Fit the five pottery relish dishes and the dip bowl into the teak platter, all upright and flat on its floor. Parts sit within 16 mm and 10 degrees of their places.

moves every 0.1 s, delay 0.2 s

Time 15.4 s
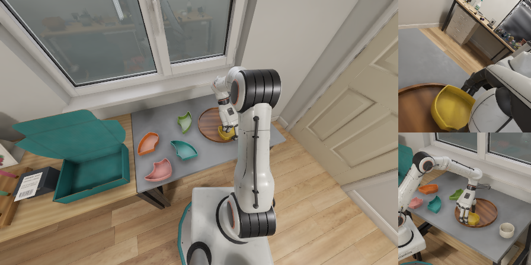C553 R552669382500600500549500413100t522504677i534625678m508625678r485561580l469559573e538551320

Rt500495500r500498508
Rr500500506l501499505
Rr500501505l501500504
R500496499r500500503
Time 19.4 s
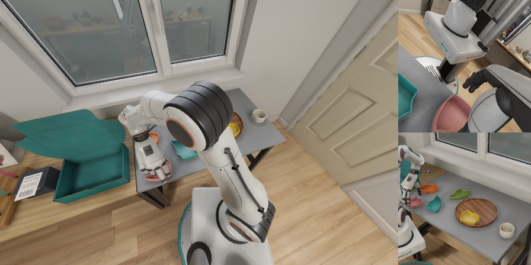C553 R455664317500600500549500413123t522494677i534638678m509638678r486558593l469555584e504543292

R499516502t500504500i500496500
R500515501t500504500i500496500m500495500
R501511501i500496500m500495500
R501506500t500504500i500496500m500495500
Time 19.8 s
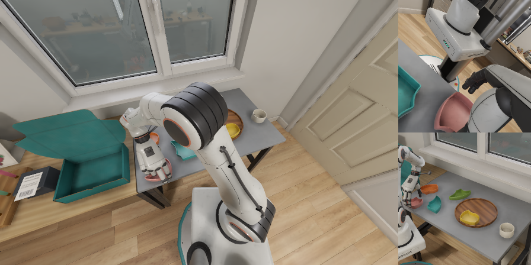C553 R455670318500600500550500413114t522499677i534634678m509633678r486558593l469555584e501546294

R501502500t499503500i500496500m500495500
Rt499503500i500496500m500495500
Rt500503500i500496500m500495500
Rt500503500i500496500m500495500
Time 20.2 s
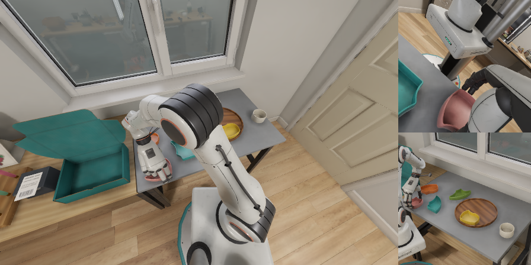C553 R455673318499600500550500413103t521503677i534629678m509627678r486558593l469555584e501546295

Rt500503500i500496500m500499500
Rt500503500i500496500m500501500
Rt500503500i500496500
Rt500498500i500496500
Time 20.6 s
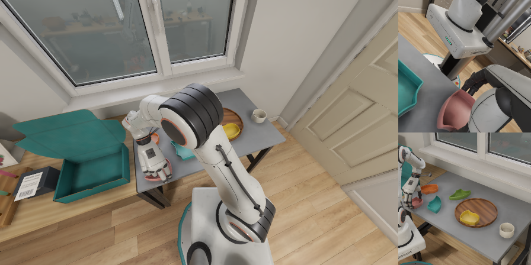C553 R455673318499600500550501413095t521507677i534623678m509624678r486558593l469555584e501546294

Rt500505500i500498500m500496499
Rt501518500i499492500m500490499r500500497l501501497
Rt502531498i499488500m499485498r500500496l501501496
Rt502532497i499485499m499486498r500500496
Rt501533497i499483499m499484498r500500496l501501496
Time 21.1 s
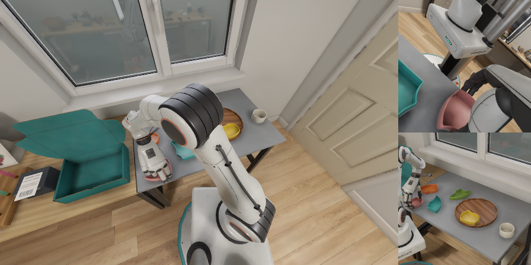C553 R455673318499600500550501413091t522509677i533622678m509622678r486558591l470556582e501546294

Rm500483498r500500496
R501497499r500501496l501501497
R501490499r500501496l500501497
R502480500
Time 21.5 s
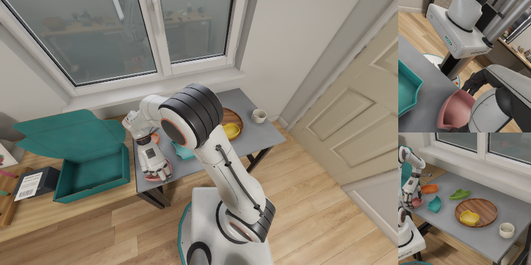C553 R455673318499600500550500413090t522510677i534621678m509621678r486558587l470557578e501546294

R505467503500499500500r499501496l500501497
R511458508500497500500
R521462517500493500500r499501497l500501497
R532474526500489499500
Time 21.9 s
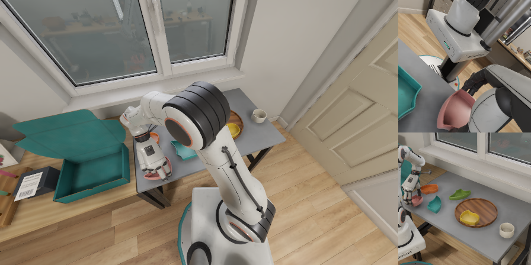C553 R457659320499600500552501415090t521510677i534621678m509621678r486559582l469559574e507542291

R538486531500487499500r500502498
R541494534500486499500
R542499534501486498500
R542500534501486498500
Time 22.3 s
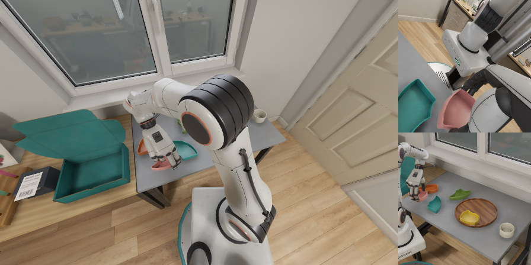C553 R470652331498600500565501424090t521510677i534621678m509621678r486560580l469559572e513539291

R542500534501486499500
R543500534501486499500
R542499533501486498500
R542499535501486498500
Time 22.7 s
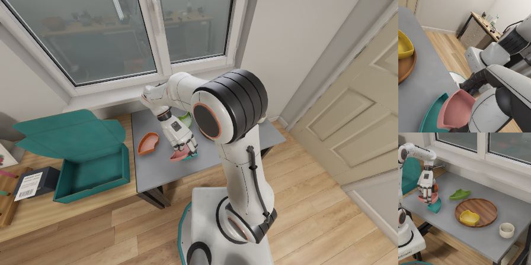C553 R488652346498600499580501439090t521510677i534621678m509621678r486561580l469559572e518538293

R541499534501486499500
R542499534501486499500
R542499533501486499500
R542499534502486499500
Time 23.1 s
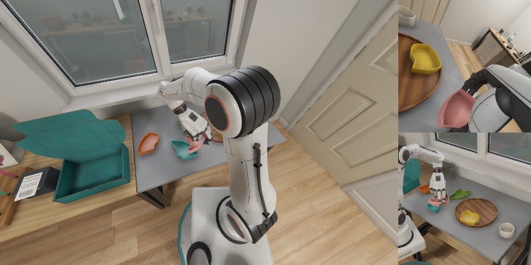C553 R505652361498600499591501458090t521510677i534621678m509621678r486561580l469559572e523537295

R542499534502486499500
R542499534501486498500
R541499533501486498500
R541499533502486499500
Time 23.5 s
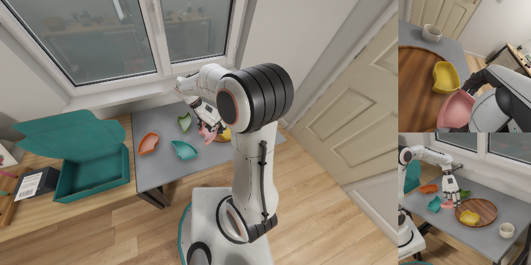C553 R523652377499600499598501478090t521510677i534621678m509621678r486561580l469559572e528537297

R541499533502486499500
R542499534501486499500
R541499534501486499500
R541500533502486499500
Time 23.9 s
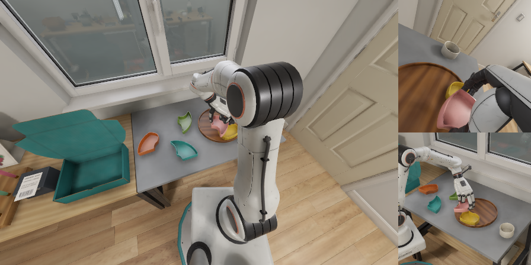C553 R541652392499600499600501500090t521510677i534621678m509621678r486561580l469559572e533538300

R540504532502486499500
R537508530501487499500
R527512521501491499500
R515513511502495500500
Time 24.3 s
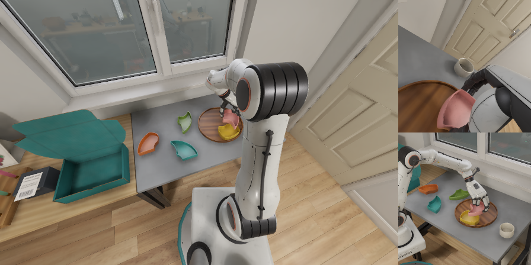C553 R558654406499600499598501521090t521510677i534621678m509621678r486561580l469559572e539540306

R506507504
hold
hold
R500499499
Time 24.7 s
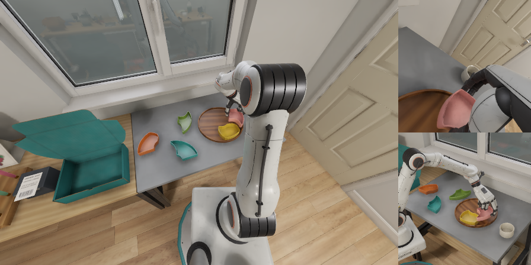C553 R564658411499600500596501527090t521510677i534621678m509621678r486561580l469559572e540541308

R500500499
R500502499499501499500
R501503499498501498500
R501504499497501498500
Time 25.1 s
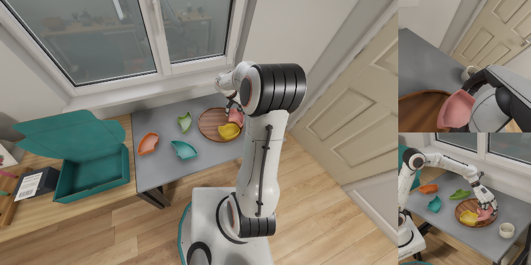C553 R564659411500600500596500527090t521510677i534621678m509621678r486561580l469559572e540542308

R501504499
R501504499
R501504499
R500505499
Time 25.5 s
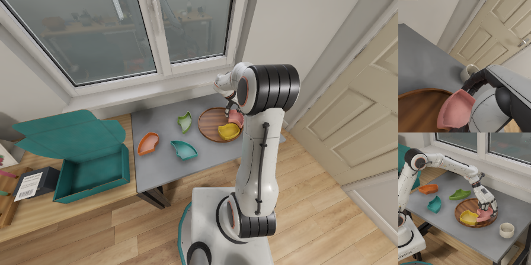C553 R564661411502600497597499526090t521510677i534621678m509621678r486561580l469559572e539543311

R500505499
R500504499
R500503499
R500504499
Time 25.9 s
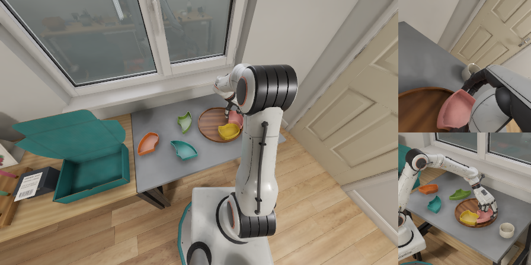C553 R564664411502600497597499526090t521510677i534621678m509621678r486561580l469559572e539544312

R500504499
R501504499
R501504499
R500504499
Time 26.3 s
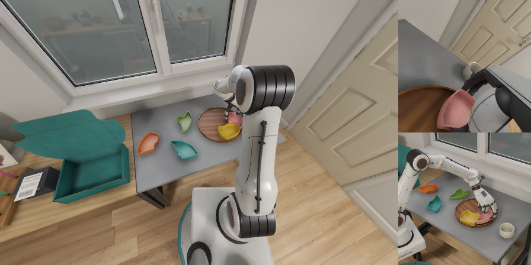C553 R564666411502600497597499526090t521510677i534621678m509621678r486561580l469559572e539545313

R500504500
R500504499
R501504499
R501504499
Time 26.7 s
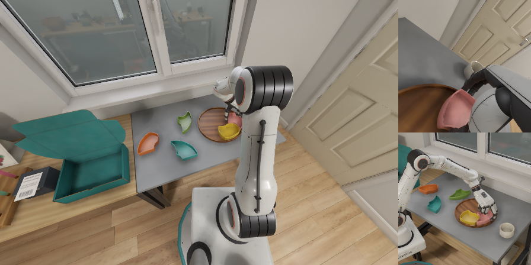C553 R564669411502600497597499526090t521510677i534621678m509621678r486561580l469559572e539546314

R500504499
R500498499
hold
hold
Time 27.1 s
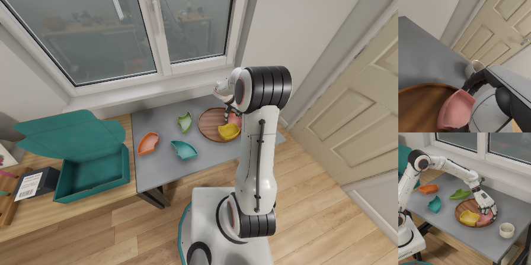C553 R564670411501600497597499526090t521510677i534621678m509622678r486561580l469559572e539546315

hold
R500499499
hold
Rt502518500i499490500m500490499
Rt500502500i500499500m500499500
Rt500499500i500501500m500501500
Rt500499500i500502500m500502500
Rt500499500i500502500m500502500
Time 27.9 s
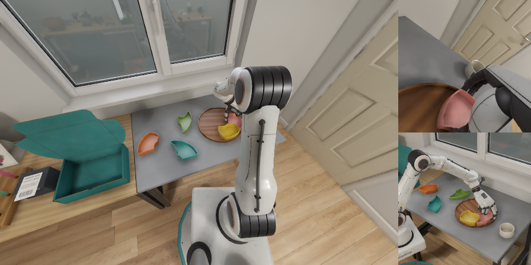C553 R564669411502600497597499526094t521507677i534623678m509623678r486561580l469559572e539546314

Rt500498500i500503500m500503500
Rt500492500i500508500m500508500r500498503l500499502
Rt500487500i500513500m500513500r500495505l501497507
Rt500490500i500511500m500512500r500498509l500498505
Rr500499506l502497505
Ri500502500r500499505l501498504
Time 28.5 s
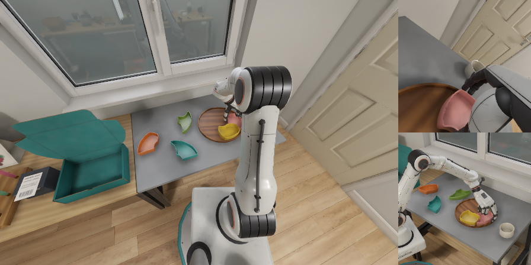C553 R564669411502600497597499526116t521497677i534634678m509634678r486557584l469557577e539546314

Rr500500503l501498504
R500496499r500500503
R500488499r500500503l501500502
R494481499r500500503l501501502
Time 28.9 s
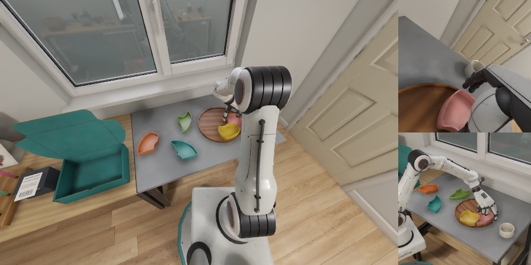C553 R564669411502600497597499526122t521495677i534638678m509638678r486556590l470554582e539546314

R480478498500502500500l500501502
R466481497500504500500
R456489497500506500500
R451497496500506500500
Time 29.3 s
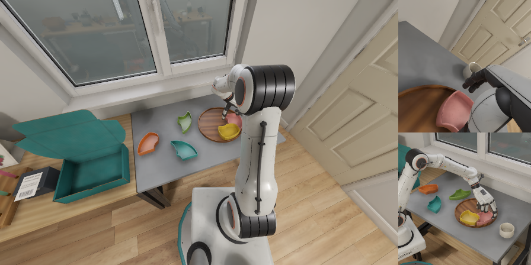C553 R556661410502600498597499523122t521495677i534638678m509639678r486557594l470555584e536544311

R450500496500506501500
R450499496500506501500
R450500496500506501500
R450500496500506501500
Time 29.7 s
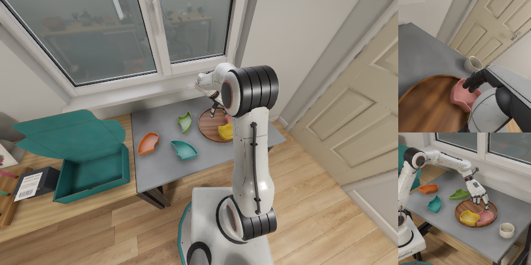C553 R534660409502600498599499513122t521495677i534638678m509639678r486557594l470555584e528546313

R450501496500506501500
R451500496500506501500
R451500496500506501500
R451500497500506501500
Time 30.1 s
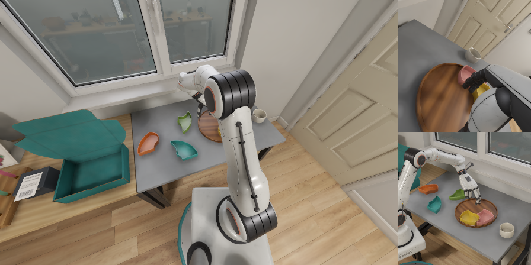C553 R515660407502600499600498505122t521495677i534638678m509639678r486557594l470555584e518552316

R451501497500506501500
R451502496501505502500
R454504496501505502500
R461507497500505501500
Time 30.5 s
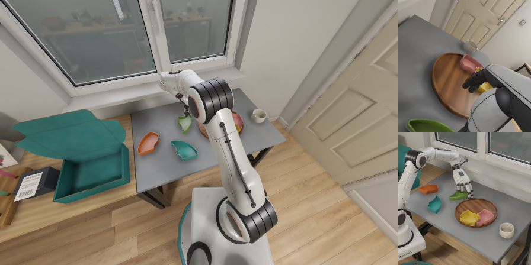C553 R490660406501600500600499495122t521495677i534638678m509639678r486557594l470555584e508560320

R475510498500503501500
R487509499
hold
R500500499500500501500
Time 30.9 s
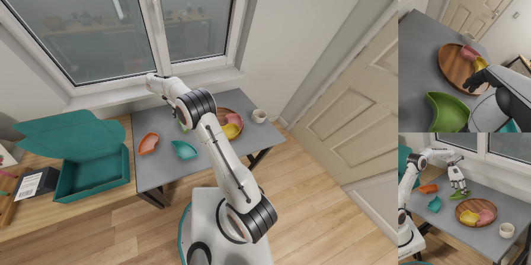C553 R478663405501600500599499490122t521495677i534638678m509639678r486557594l470555584e501569322

hold
hold
R501505501t500504500i500496500m500496500
R502512502500501501500
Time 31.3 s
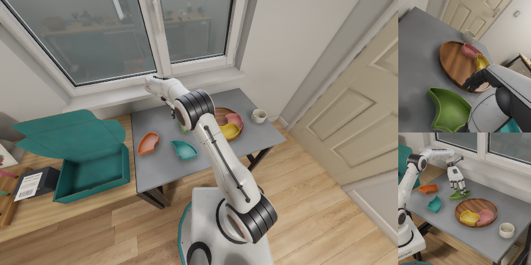C553 R477664405500600500599500490122t521495677i534638678m509639678r486557594l470555584e501569323

R502516502i500496500m500496500
R502515501t500503500i500496500m500496500
R501510499t500503500i500496500m500496500
R501505499t500503500i500496500m500495500
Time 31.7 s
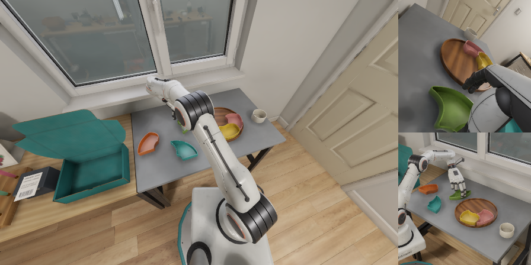C553 R477670406500600499599500489114t521499677i534633678m509634678r486557594l470555584e500572324

Rt500503500i500496500m500495500
Rt500503500i500496500m500495500
R501499499t500503500i500496500m500495500
Rt500503500i500496500m500495500
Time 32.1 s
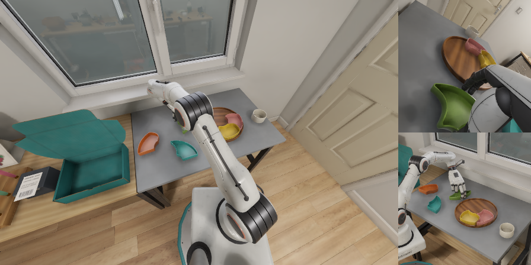C553 R477672406500600500599500489103t521503677i534628678m509628678r486557594l470555584e500572325

Ri500496500m500495500
Rt500503500i500496500m500495500
Ri500496500m500500499
Rt500503500i500496500
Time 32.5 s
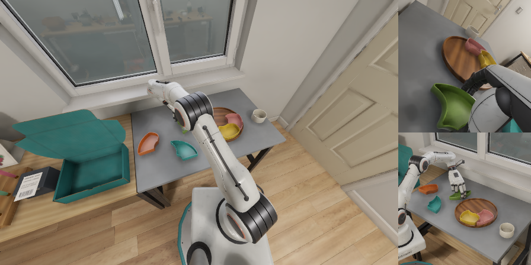C553 R477672406499600500599500489094t521506677i534622678m509623678r486557594l470555584e500572325

Rt500503500i500499500m500497499
Rt501516500i499493500m500490499r500501497l501501497
Rt501528498i499487499m500485498r500500496l501501496
Rt502532498i499485499m499485498r500500496
Rt501533497i499483499m499483498r500500496l501501496
Rr500500496
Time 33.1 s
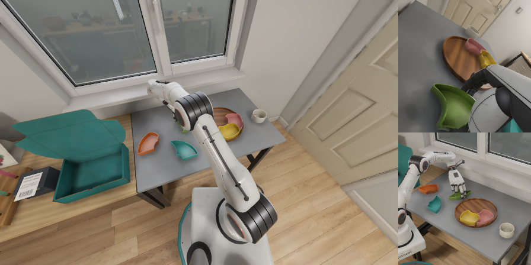C553 R477672406500600500599500489091t522509677i534621678m509621677r486557591l470556581e500572325

Rr500500496l501501497
Rr500501496l500501497
hold
R501498499m500483497r499501496l500501497
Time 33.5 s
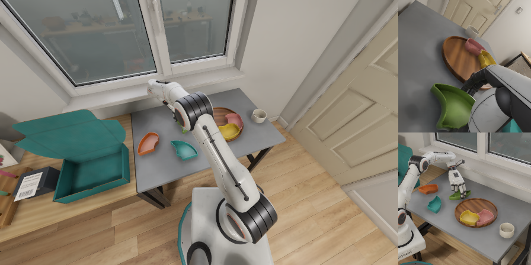C553 R477672406500600500599500489090t521509677i534620678m509620678r486557586l470557577e500572325

hold
Rr499501497l500501497
hold
Rr500502498
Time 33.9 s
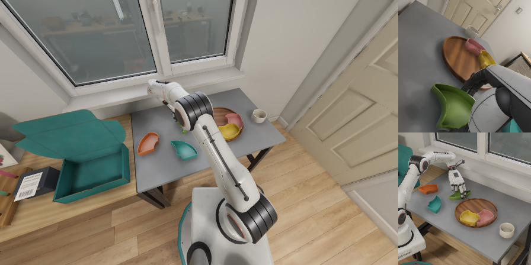C553 R477672406500600499599500489090t521509677i534620678m509620678r486558582l470559574e500572325

R501493499
R501485499
R504474500501498500500r500502499
R510462501501494500500
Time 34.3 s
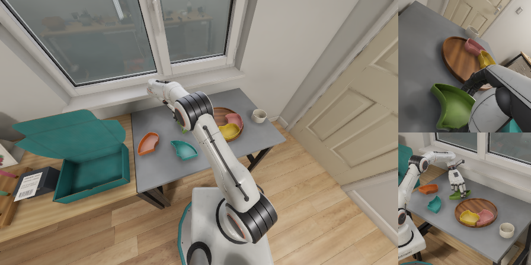C553 R478670406499600500599500489090t521509677i534620678m509620678r486560580l469559572e500571324

R522461505500488500500
R536471510500482500500
R544484512500477500500
R545493512500475500500
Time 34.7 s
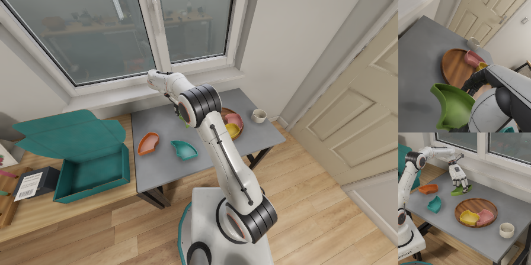C553 R487656409499600500600501507090t521509677i534620678m509620678r486561579l469559572e508559318

R545497513501475499500
R546498513501475499500
R545498513501475500500
R545499513502475500500
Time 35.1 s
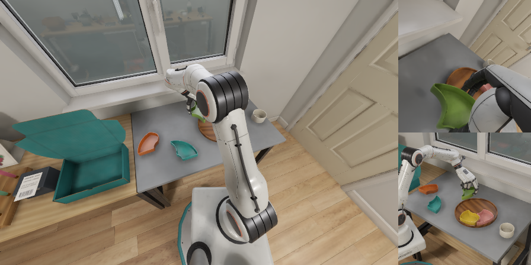C553 R508654416499600499587501548090t521509677i534620678m509620678r486561579l469559572e520547311

R547499513502475500500
R545498513501476500500
R546499514502475499500
R544500513502476499500
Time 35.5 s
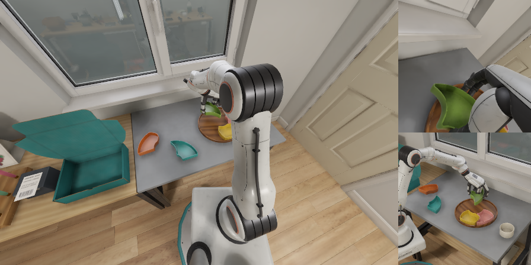C553 R526654422499600499566501575090t521509677i534620678m509620678r486561579l469559572e532541305

R540501511502479500500
R534502510501482500500
R525505507501487500500
R516507505502492500500
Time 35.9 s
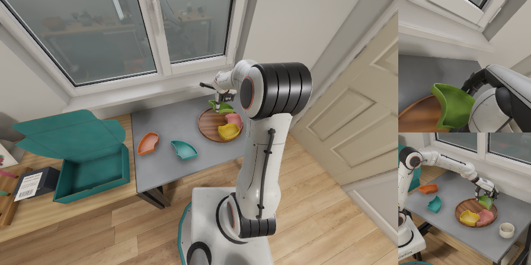C553 R543656427500600499537501593090t521509677i534620678m509620678r486561579l469559572e541540305

R509505503501496500500
hold
hold
hold
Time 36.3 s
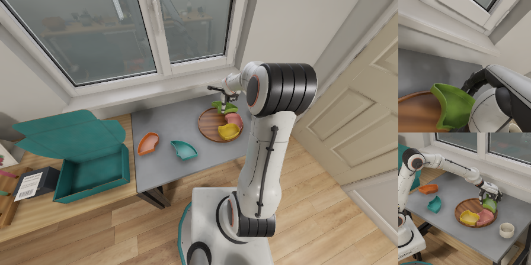C553 R547658429500600500529500596090t521509677i534620678m509620678r486561579l469559572e543541306

R501500499
R501503498
R501504498501501499500
R501504499
